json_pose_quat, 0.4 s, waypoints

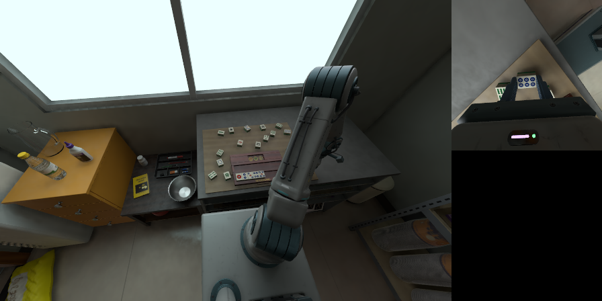R 377 -342 33, 1 1 -100, -81 59 -1, 39. Base. Camera -2 142 734, 61 -7 -79, -11 -99 0
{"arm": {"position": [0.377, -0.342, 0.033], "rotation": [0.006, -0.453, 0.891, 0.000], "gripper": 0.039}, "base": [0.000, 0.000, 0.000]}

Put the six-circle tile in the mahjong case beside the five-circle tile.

{"arm": {"position": [0.375, -0.324, 0.070], "rotation": [0.006, -0.475, 0.880, 0.001], "gripper": 0.029}}
